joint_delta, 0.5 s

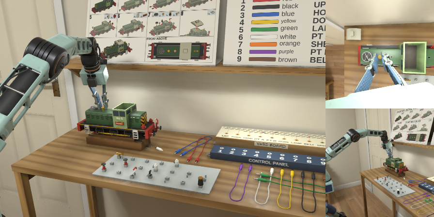R joints 8 52 35 52 -29 62 5, 763 104 974, 35 9 -93, 26 -97 0, 14. Torso joints 274. Base. Camera -379 -660 1376, 88 37 -31, 38 -93 -5

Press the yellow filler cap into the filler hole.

R494505498478505527492486 B500500500
